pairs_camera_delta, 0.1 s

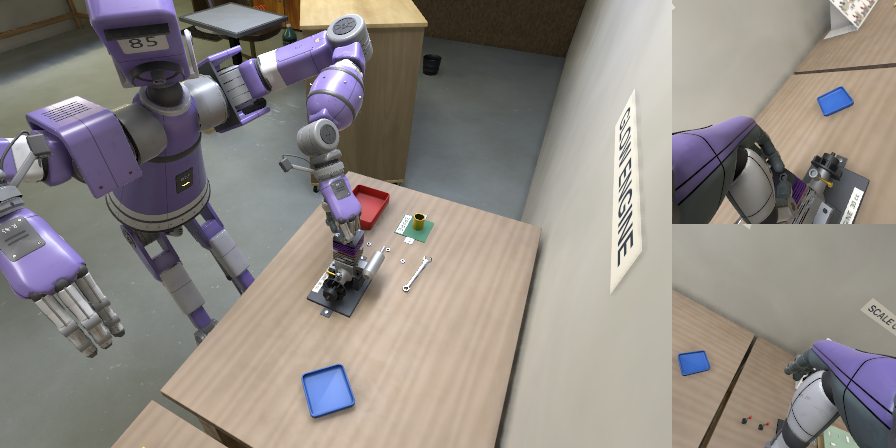R -308 102 499, 1 74 68, 79 41 -46, 96, tips 15 -12 123, 21 106 124, 4 106 125, -13 107 122. L 6 28 910, 0 73 69, -54 -58 61, 4, tips 17 -33 107, 18 -62 108, 7 -43 74, -10 -40 65. Base. Camera 796, -1 -74 -68

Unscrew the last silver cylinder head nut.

R: position x=+0 y=+1 z=+0 rotation rx=+0.0 ry=+0.0 rz=+0.1 | L: position x=+2 y=+1 z=-1 rotation rx=-0.4 ry=+14.0 rz=+12.9 grip=+1 thumb thumb_x=+0 thumb_y=+0 thumb_z=+0 index index_x=+0 index_y=+0 index_z=+0 middle middle_x=+0 middle_y=+0 middle_z=+0 ring ring_x=+0 ring_y=+0 ring_z=+0 | base forward=+0 left=+0 turn_left=+0.0
